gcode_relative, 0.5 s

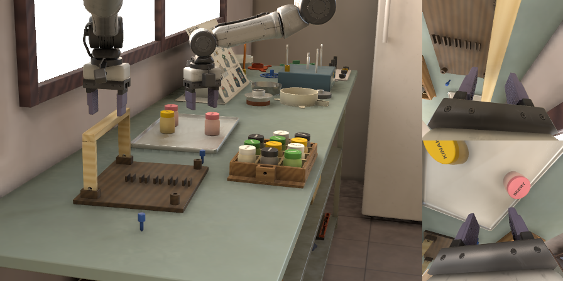R 219 -130 109, 0 0 -100, -48 -88 0, 58. L 198 310 179, 0 0 -100, 93 36 0, 55. Base. Camera -807 1523 539, 50 -83 -27, -85 -52 2

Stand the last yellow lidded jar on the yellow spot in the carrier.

T1 G91 G1 X103.2 Y-10.5 Z0.7
